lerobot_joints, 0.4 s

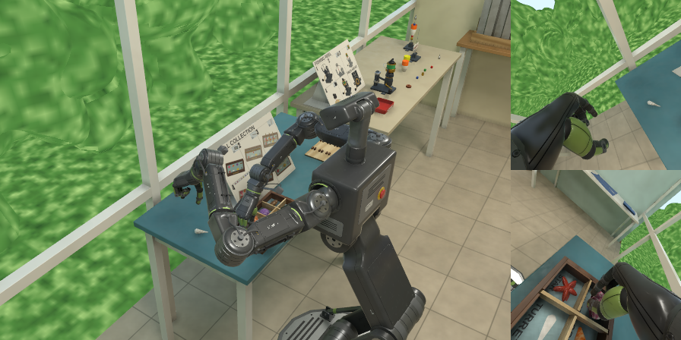R joints 86 8 -110 93 -87 33 167, 372 131 54, 0 0 -100, -8 100 0, 1, tips 15 35 124, 16 56 125, 7 45 63, -10 42 56, -22 42 51. L joints 133 82 -106 118 82 -85 45, 421 377 330, -1 -1 -100, -99 -17 1, 30, tips 15 -16 124, 15 -78 125, 6 -44 74, -10 -40 66, -21 -39 60. Torso joints 441. Base. Camera -590 1308 1398, 51 -64 -57, -78 -62 0
{"right_j1.pos": 86.5, "right_j2.pos": 8.3, "right_j3.pos": -110.0, "right_j4.pos": 93.3, "right_j5.pos": -86.8, "right_j6.pos": 33.3, "right_j7.pos": 166.6, "right_grip.pos": 1, "right_thumb_x.pos": 14.9, "right_thumb_y.pos": 34.5, "right_thumb_z.pos": 124.3, "right_index_x.pos": 16.0, "right_index_y.pos": 56.0, "right_index_z.pos": 125.4, "right_middle_x.pos": 6.6, "right_middle_y.pos": 45.2, "right_middle_z.pos": 63.1, "right_ring_x.pos": -10.4, "right_ring_y.pos": 42.3, "right_ring_z.pos": 56.0, "right_little_x.pos": -21.9, "right_little_y.pos": 42.0, "right_little_z.pos": 51.0, "left_j1.pos": 133.3, "left_j2.pos": 81.6, "left_j3.pos": -106.2, "left_j4.pos": 118.2, "left_j5.pos": 82.1, "left_j6.pos": -84.8, "left_j7.pos": 45.3, "left_grip.pos": 31, "left_thumb_x.pos": 15.0, "left_thumb_y.pos": -15.9, "left_thumb_z.pos": 124.3, "left_index_x.pos": 15.2, "left_index_y.pos": -77.7, "left_index_z.pos": 125.1, "left_middle_x.pos": 6.3, "left_middle_y.pos": -43.8, "left_middle_z.pos": 74.1, "left_ring_x.pos": -10.2, "left_ring_y.pos": -40.0, "left_ring_z.pos": 65.8, "left_little_x.pos": -21.0, "left_little_y.pos": -39.1, "left_little_z.pos": 59.5, "t1.pos": 440.8, "forward.pos": 0.0, "left.pos": 0.0, "turn_left.pos": 0.0}

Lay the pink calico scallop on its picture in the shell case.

{"right_j1.pos": 84.1, "right_j2.pos": 7.7, "right_j3.pos": -111.2, "right_j4.pos": 91.6, "right_j5.pos": -88.2, "right_j6.pos": 31.8, "right_j7.pos": 166.0, "right_grip.pos": 0, "right_thumb_x.pos": 16.1, "right_thumb_y.pos": 44.5, "right_thumb_z.pos": 121.2, "right_index_x.pos": 17.7, "right_index_y.pos": 45.7, "right_index_z.pos": 121.6, "right_middle_x.pos": 6.6, "right_middle_y.pos": 45.1, "right_middle_z.pos": 63.0, "right_ring_x.pos": -10.6, "right_ring_y.pos": 42.6, "right_ring_z.pos": 55.7, "right_little_x.pos": -21.2, "right_little_y.pos": 41.2, "right_little_z.pos": 51.6, "left_j1.pos": 133.3, "left_j2.pos": 81.6, "left_j3.pos": -106.2, "left_j4.pos": 118.3, "left_j5.pos": 82.1, "left_j6.pos": -84.8, "left_j7.pos": 45.3, "left_grip.pos": 31, "left_thumb_x.pos": 14.9, "left_thumb_y.pos": -16.1, "left_thumb_z.pos": 124.3, "left_index_x.pos": 15.2, "left_index_y.pos": -77.6, "left_index_z.pos": 125.1, "left_middle_x.pos": 6.3, "left_middle_y.pos": -43.7, "left_middle_z.pos": 73.5, "left_ring_x.pos": -10.2, "left_ring_y.pos": -40.0, "left_ring_z.pos": 65.4, "left_little_x.pos": -20.6, "left_little_y.pos": -39.2, "left_little_z.pos": 59.6, "t1.pos": 440.8, "forward.pos": 0.0, "left.pos": 0.0, "turn_left.pos": 0.0}
